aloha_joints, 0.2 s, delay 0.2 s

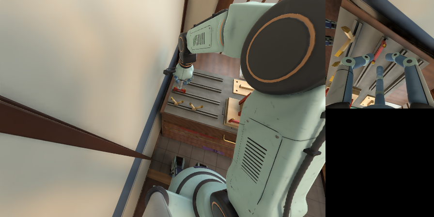R joints -29 28 96 -5 49 32, 445 250 97, 0 0 -100, 100 0 0, 31, tips 0 -24 147, 20 12 146, -20 12 146. Torso joints 276. Base. Camera 30 228 641, 40 12 -91, 30 -95 0
[-0.504, 0.490, 1.671, -0.089, 0.862, 0.559, 0.22, 0.000, -0.024, 0.147, 0.020, 0.012, 0.146, -0.020, 0.012, 0.146, 0.276, 0.000, 0.000, 0.000]

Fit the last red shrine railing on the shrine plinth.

[-0.500, 0.539, 1.689, -0.094, 0.795, 0.563, 0.22, 0.000, -0.024, 0.147, 0.020, 0.012, 0.146, -0.020, 0.012, 0.146, 0.276, 0.000, 0.000, 0.000]
